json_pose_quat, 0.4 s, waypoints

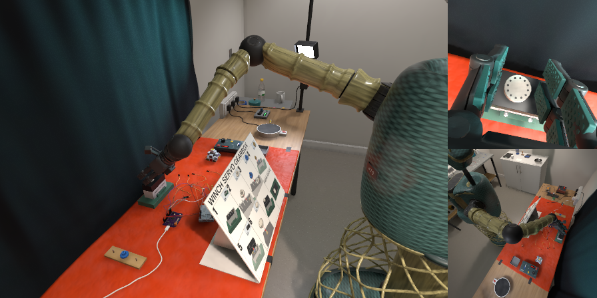R 946 -205 122, 69 -25 -68, -34 -94 0, 44. Base. Camera 594 616 701, 5 -87 -50, -100 -2 -5
{"arm": {"position": [0.946, -0.205, 0.122], "rotation": [0.069, 0.901, -0.160, 0.396], "gripper": 0.044}, "base": [0.000, 0.000, 0.000]}

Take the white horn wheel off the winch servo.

{"arm": {"gripper": 0.021}}
